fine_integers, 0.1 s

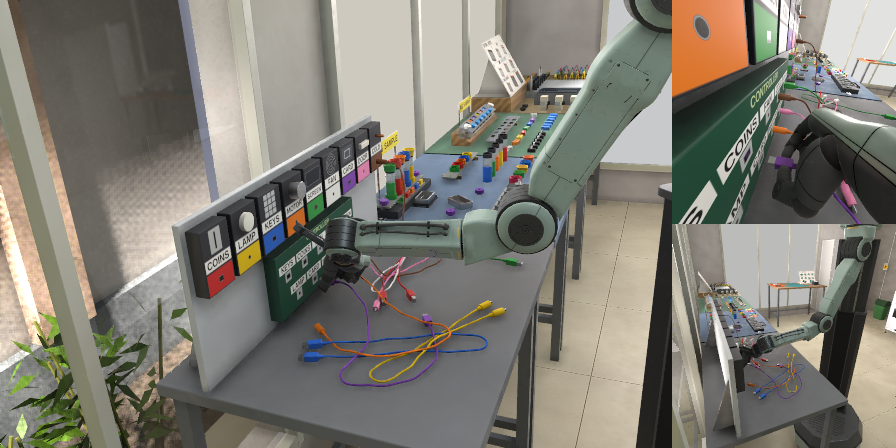R 490 -490 894, 30 -40 -87, -77 -64 3, 4, tips 20 39 128, 25 69 131, 8 55 75, -14 52 67. Base. Camera 831 767 1550, -26 -89 -36, -95 31 -8
49027,-48989,89381,25535,-11853,6646,362,2047,3896,12803,2478,6880,13053,799,5457,7495,-1378,5232,6657,0,0,0

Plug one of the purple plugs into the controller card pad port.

49484,-49169,89659,25535,-11987,6526,0,2204,4640,12506,2623,6007,12576,803,5418,7537,-1374,5194,6699,-9,-1,-2
